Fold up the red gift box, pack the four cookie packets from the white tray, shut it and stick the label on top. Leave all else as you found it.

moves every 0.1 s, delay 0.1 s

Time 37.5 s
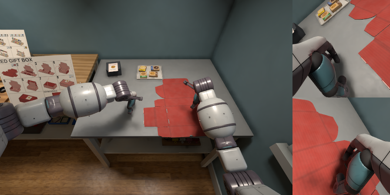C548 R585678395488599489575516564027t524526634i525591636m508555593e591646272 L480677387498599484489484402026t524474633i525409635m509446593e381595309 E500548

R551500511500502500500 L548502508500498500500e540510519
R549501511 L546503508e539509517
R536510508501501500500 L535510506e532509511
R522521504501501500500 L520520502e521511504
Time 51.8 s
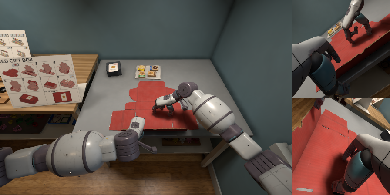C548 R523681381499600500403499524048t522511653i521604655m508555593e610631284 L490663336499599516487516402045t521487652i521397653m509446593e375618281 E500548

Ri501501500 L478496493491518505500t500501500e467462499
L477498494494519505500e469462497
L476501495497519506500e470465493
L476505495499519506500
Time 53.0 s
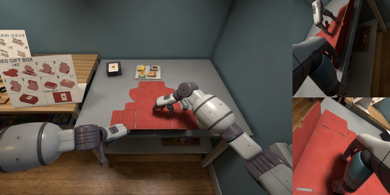C548 R524681381499600501403499524048t523511653i521605655m508555593e610631284 L463671330483597516424498435046t521488652i522397653m509446593e346586271 E500548

L493517522499502500500
L494502531496505499500
L497492538493509499500
L501492540491512499500
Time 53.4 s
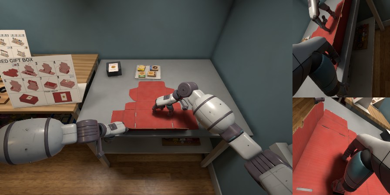C548 R524681381499600501403499524048t523512654i521605655m508555593e610631284 L459676339484598515421496439046t521488652i522397653m509446593e347585273 E500548

Ri500500501 L505494535491513498500
L508496528492511498500i499499499
Rt502498500 L510498522493510498500e512487528
Rt500501500i500498500 L511498521494510498500
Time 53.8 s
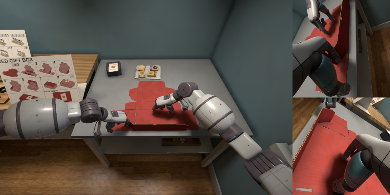C548 R524681381499600501403499523048t523511654i521604655m508555593e610631284 L461674351488599506412492454045t521488652i522398653m509446593e351578285 E500548

Rt500506500i501493500m500500497 L513498519494510498500i499498500
Rt499512499i501488499m500499496 L515499516494510498500i499498500
L517499514495510498500
Rt500510500i501490500m500500496 L519500513496510499500i500498500
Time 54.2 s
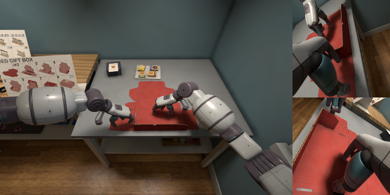C548 R524681381499600500403499524047t522512653i521604655m508554590e610631284 L466673358491600501406492468046t521488652i521397653m509446593e356574295 E500548

Rt500506500i501493500m500500496 L526502509497511500500
R502515499t500504500i501495500m500500496 L533503504498512500500
Rt500502500i501497500m500500496 L534505495499509500500e521505520
Rt500501500i501498500m500501498 L530506488
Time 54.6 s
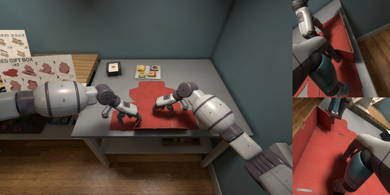C548 R523681381499600500403499524045t522513653i521603654m508554585e610631284 L477673360492600499402492484046t521488652i521396653m509446593e364576304 E500548

Rm500500501 L522506484i501499500
Rt499500500i500498500m500500503 L515506484
Ri500499500m500500504 L508505489
Rt500499500m500500504 L505504494
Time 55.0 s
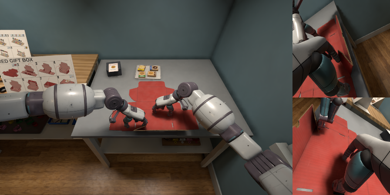C548 R523681381499600500403499524046t522513653i521604654m508554586e610631284 L485675354491600499402491485046t521488652i521396653m509446593e369578308 E500548

Rm500500503 Li500500501
Rm500500503
Li500501500
hold
Rm500500501
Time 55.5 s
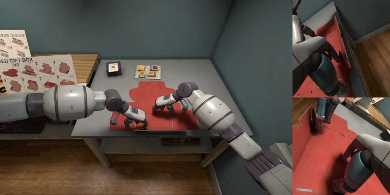C548 R523681381499600500403499524046t522513653i521604654m508554590e610631284 L486676353492600499401492485046t521488652i521396653m509446593e369579308 E500548

L499501503t499500500i500501500
L494498510
L486494519
L475492522
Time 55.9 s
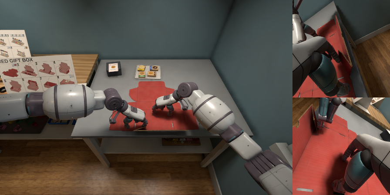C548 R523681381499600500403499524046t522513653i521604654m508554591e610631284 L484675355492600499401491485046t520488652i521397653m509446593e369579308 E500548

Rm500500501 L466492520
Ri500500501 L459493510e478487483
L459495501e476487479
L472498497e483491484
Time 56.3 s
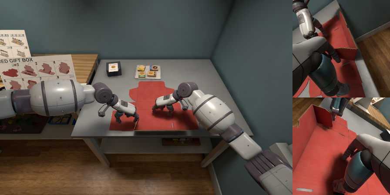C548 R523681380499600500403499524046t522513653i521604654m508554592e610631284 L470671360492600499401492485046t520488652i521397653m509446593e363574303 E500548

hold
hold
hold
hold
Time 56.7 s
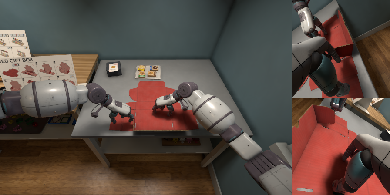C548 R523681381498600501403498524045t522513653i521604655m508554592e610631284 L465671359492600499401492485046t520488652i521397653m509446593e358572299 E500548

hold
L494491514501503495500t501500500i500501497
L490482528501506491500t502496494i501505491
L490486540501505490500t503492486i502507486
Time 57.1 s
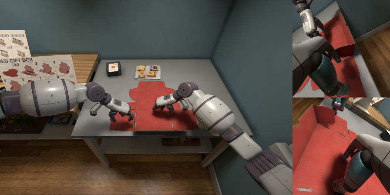C548 R523681381498600501403498524045t522514653i521604655m508554592e610631284 L464668363496600500401496488045t521487652i522399651m509446593e358572299 E500548

L496500543500502492500t503490483i503508486
L501512546500499495500t501495490i501503492e519515516
L504518546500496497500t501495494i501503496e523515520
L505521546500495498500t500496498i500502500m500500499e526516520
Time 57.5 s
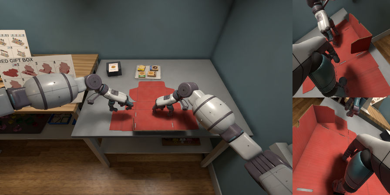C548 R524681381498600501403498524045t522513653i521604655m508554592e610631284 L463668379506600500401506490030t524477635i524407636m509446593e362576301 E500548

L505522545501495499500t500500499i500501499m499500500e527517519
L505521545501495499500t499502501i500501499m500500501e529517519
L505522542501496499500t500497500i501506498m500500498e530518517
L504525528501497499500t500500499i500501500m501500500e523517510
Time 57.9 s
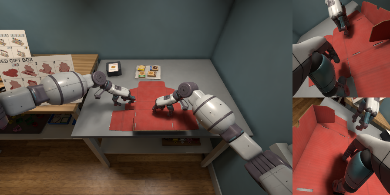C548 R524681381498600501403498524045t522513653i521604655m508554592e610631284 L465676397508600500402508483027t524476634i525410635m508446593e373583310 E500548

L502527512t501500499i500501500e515515504
L500526501t500501499i499497501m500500501
L500519501
L506510502
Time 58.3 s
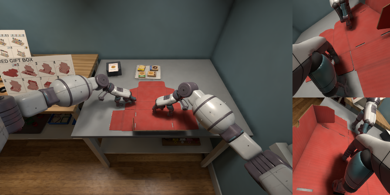C548 R524681381498600501403498524045t522513653i521604655m508554592e610631284 L466685402509600501402509481026t524475633i525411635m509446593e381590313 E500548

L511506501i500499500
L514505501t500500501
L512505501
L508505501
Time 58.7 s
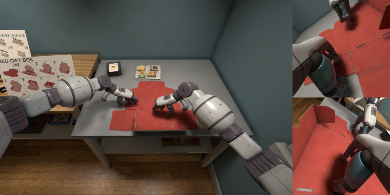C548 R523681381498600501403498524045t522513653i521604655m508554592e610631284 L470686402508600502402509481027t524475633i525410635m509446593e383591314 E500548

Lt501499501
hold
Lt501498500
hold
L504503500500500495500t501497500
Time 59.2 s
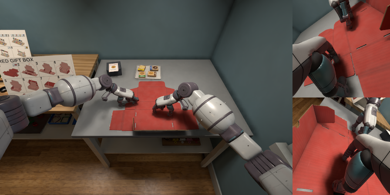C548 R524681381498600501403498524046t521513653i521603655m508554592e610631284 L470686402508600502402508482028t524476634i525409635m509446593e384591314 E500548

L503496500502500488500
R502514499 L501491500503500482500
L500489500504500479500t502495499e491526476
L501488500504500478500t502495498e495526477
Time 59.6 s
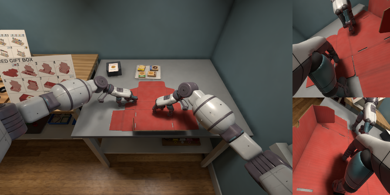C548 R524681380498600500403498524046t521513653i521603655m508554592e610631283 L470683401524597505405524483029t523477635i525409635m509446593e381595309 E500548

L502488500504499478500
L503487500503499478500t502494497
L505488500503500478500
L507489499503500479500e515533483
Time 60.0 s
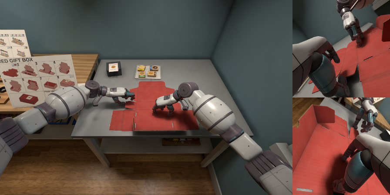C548 R524681381498600501403498524046t522513653i521603655m508554592e610631283 L471676402551585510416552484026t524474633i525409635m509446593e380605300 E500548

L509490499503500479500e520535483
L512492499503500483500e522533485
L516495500502500488500t501499502e520525490
L519499500e514514496
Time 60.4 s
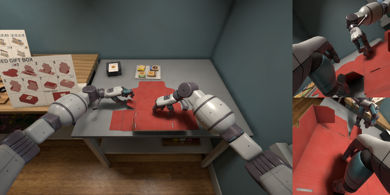C548 R524681381498600501403498524046t522513653i521603655m508554592e610631283 L474670402570570514431572488022t524470630i525409635m509446593e386617294 E500548

L521504500499500500500t501502503
L525505501499500505500t501506505
L531503502498499508500t500510506
R502514499499500498500 L535496505498499511500t500507504
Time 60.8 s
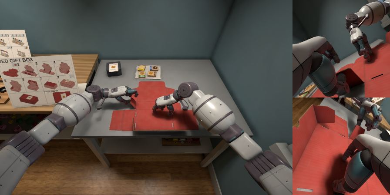C548 R524681381498600501403498524046t521513653i521603655m508554592e610631283 L481670401569572513430570487023t525471633i525409635m509446593e389619295 E500548

L535495505498500513500t500504502e500481518
L535504502498500514500t499502501e504481521
L533513501497500514500e508483521
L529520501497500514500t499500499e511487520
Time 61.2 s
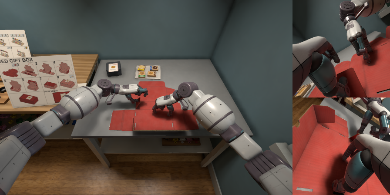C548 R524681381499600501403498524045t522513653i521604655m508554592e610631284 L495670403555583511418556485029t525477636i525409635m509446593e390614302 E500548

L524522502498500512500t500499499e513490518
L517522502499499509500t500498498e512494513
L511518502499499505500
L505513501499500503500
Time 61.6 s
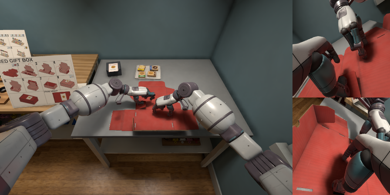C548 R524681381499600501403498524045t522514653i521604655m508554592e610631284 L503678403541591508411542483028t524476634i525409635m509446593e395610309 E500548

Lt500499499
L501503501
Lt500499500
L497497501500500498500
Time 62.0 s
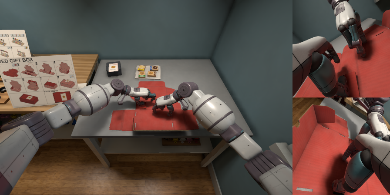C548 R524681381499600501403498524045t522513653i521604655m508554592e610631284 L504680403540591508410541483026t524475633i525409635m509446593e397609310 E500548

L491487501501500494500
L481479501502500490500
L470476501502500486500
L461482501502500487500e481509478
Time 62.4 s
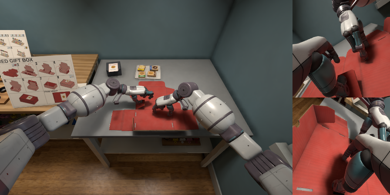C548 R523681381499600501403498524045t522513653i521604655m508554592e610631284 L499673402548587510414549484026t524474633i525409635m509446593e393611307 E500548

L456494501e480502484
L465501501499500499500e485497491
L482504501e493498496
Le499499500
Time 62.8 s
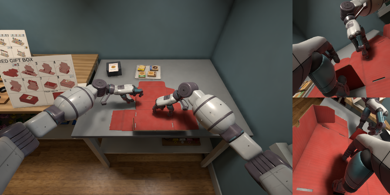C548 R524681381499600501403498524046t522513653i521604655m508554592e610631284 L485669402555583511419556485026t524474633i525409635m509446593e386612300 E500548

hold
L500502502500500500500
hold
hold
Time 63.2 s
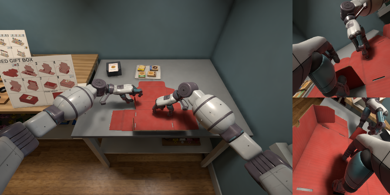C548 R524681381499600501403498524045t522513653i521604655m508554592e610631284 L484669402555583511419556485026t524474633i525409635m509446593e385612300 E500548

hold
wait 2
L500503501
hold
hold
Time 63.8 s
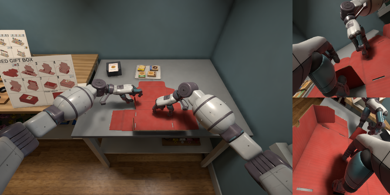C548 R524681381499600501403498524046t522513653i521604655m508554592e610631284 L484670402555583511419556485026t524474633i525409635m509446593e385612299 E500548

hold
hold
R501514499e490510494
Re478520489
Re470525485
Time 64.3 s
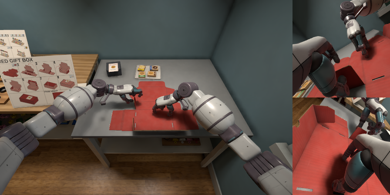C548 R523681381498600501403498524046t522513653i521604655m508554592e609632283 L484670402555583511419556485026t524474633i525409635m509446593e385612299 E500548

R501515498e467525485
Re466523485
Re464522486
Re463520487
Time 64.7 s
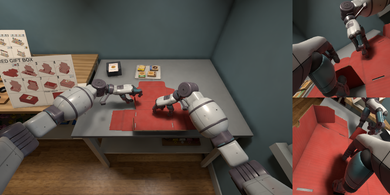C548 R524681381499600501403498524046t521513653i521604655m508554592e597641278 L484670402555583511419556485026t524474633i525409635m509446593e385612299 E500548

R500515498e461519488
Re463516489
R501515498
hold
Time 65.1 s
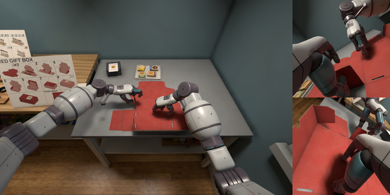C548 R524681381499600501403499524046t521513653i520603655m508554592e582648275 L484670402555583511419556485026t524474633i525409635m509446593e385612299 E500548

hold
Re496503496
R501515498
hold
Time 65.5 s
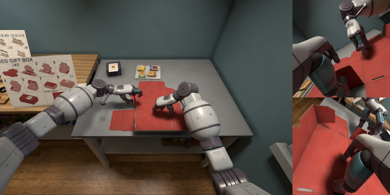C548 R523681381499600501403499524046t521513653i520604655m508554592e580648274 L484670402555583511419556485026t524474633i525409635m509446593e385612299 E500548

R501506498t500502501i501496499m500500499 L500492502t500503502i500497502
R501486498t501505501i502494499m500500496 L501472501t499507508i498494508
R505467495499501499500t501505500 L505458497499500503500t497510513i497491512e480475504
R513452490500504499500t501497499i500503499m500500503 L512459488498499510500t497509514i497490515
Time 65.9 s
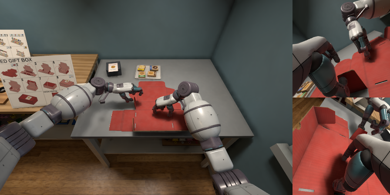C548 R524677378500600500403500524040t521516654i522599654m508554589e580648272 L484663401555583511418556484033t523479639i523404641m509446593e383610297 E500548

R522458478499508500500t498496499 L519476477496498516500t499507512i499497510
R531470469499512500500t498496499e516507472 L524492471495498518500t502504507
R538478465500514500500i500501500m500500501e517510462 L525498472495498519500t502503503i500499502
R539482462500515499500t501499499 L525500473495497519500t502501500
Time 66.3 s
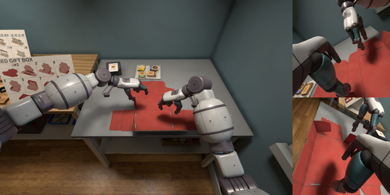C548 R534661371500600501407500536045t520513652i521603653m508554593e586649269 L491654393535593508409536480045t523488653i522399654m509446593e375595304 E500548

R537488459502514498500t500499500 L525502473495497519500t501500500i500498501
R533498453504513496500t501500500 L524507472495497519500t498500500
R527508448507511494500e512508428 L521519476496498517500e521481525
R522516446510509492500e506506418 L515536484497498512500e522499517
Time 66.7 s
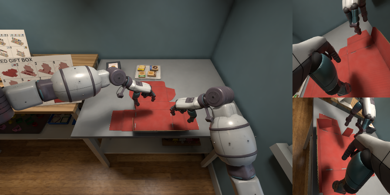C548 R548657354504600506415500553046t520512652i521603653m508554593e594652248 L500656382509600503404509474047t523489653i521396655m509446593e377580314 E500548

R517521447511507492500e502502412 L508549491498499507500e520515508
R515524449511506491500e500496410 L502551496e515523501
R514525457510506492500 L499543499e510520498
R513531474508504494500 L499532499
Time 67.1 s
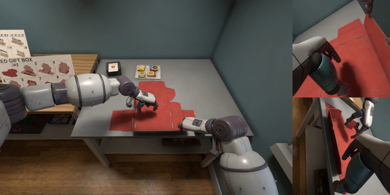C548 R556664334516597521421500562046t521513652i521603653m508554593e595653214 L502673379500600500404500473047t522489653i521396655m509446593e384583318 E500548

R512535492504502496500 L500523499
R511536506 L501517501
R510528515 L501514501
R508510524498498500500e507503525 L499512500
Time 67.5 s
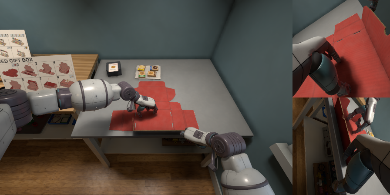C548 R561677332521594525423500564046t521513652i521603653m508554593e594651199 L503680380501600501404501473048t522490653i522397655m509446593e387587318 E500548

R506495529496495500500e513504541 Lt499497500i499498500
R503490529494493501500e517502547
R501493524492492501500e517499546 Li499498500
R500493523492492501500 Lt499497500i499497500
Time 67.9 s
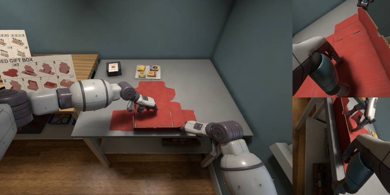C548 R563676342519596521419503558046t521513652i522603653m508554593e599651212 L503680379501600501404501473048t522490653i522397655m509446593e387588318 E500548

R499493523492492501500 Lt499496500
R496494523491491502500 L499512500
R493495523491490503500i499502500 Li500497500
R491495524491490503500 Lt499496500i500497500
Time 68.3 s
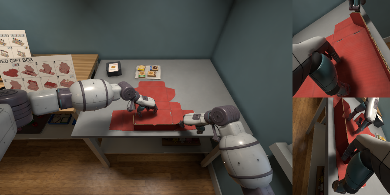C548 R562674350515598512412508547045t521513652i522602653m508554593e604650230 L503680380500600501404501473048t521490653i521397654m509446593e387588319 E500548

R490496522491490503500 Li500496500
R488496519492490503500i499502500 L499512500t499495500
R485497516493490503500e493497535
R483498515494491502500i500503500
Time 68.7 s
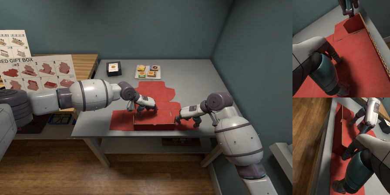C548 R557673357511599503406509532046t521513652i521602653m508554593e606647247 L503680380500600501404500473048t521489653i521396654m509446593e387588318 E500548

R480499514495490502500
R473500510497488501500 Lt499495501
R467503503498488501500
R467506493499493500500 Lt499494501
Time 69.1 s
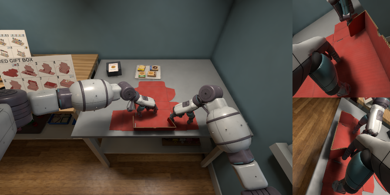C548 R548672360509600499402509517047t521513652i521604653m508554593e602646259 L503680379500600500404500473048t522489653i522396654m509446593e387588318 E500548

R473508487 Li499496500
R481509485i501500500e490508486
R488507488
R493505492i500499500 Lt499495500
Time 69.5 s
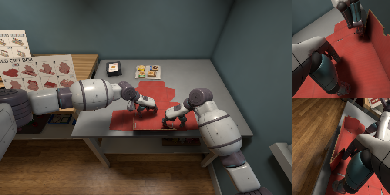C548 R538675355509600499401509513046t521513652i521604653m508554593e598648259 L503680380500600500404500473047t521488654i521396654m509446593e387587319 E500548

R497504496
Lt499495499
Rt499500500
Li500496501
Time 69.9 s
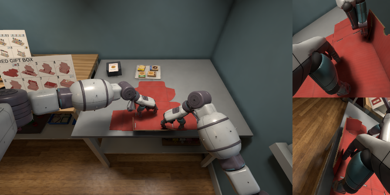C548 R536676353509600499401509513046t521513652i521603653m508554593e597649256 L503680380500600500404500473047t521489653i521396654m509446593e387587319 E500548

hold
hold
R503500505 Li499496500
R509495513 Li500495500
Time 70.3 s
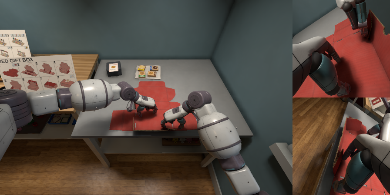C548 R536676353509600499401509513046t520513652i521603653m508554593e597649256 L503680380501600501404501473047t522488653i522396655m509446593e387588318 E500548

R518491520 Lt500495500i500501500m500500499
R529488521 Lt500492500i500505500m500500496
R537490515 Lt500491500i500506499
R543493506e520492499 Lt500492500m500500496
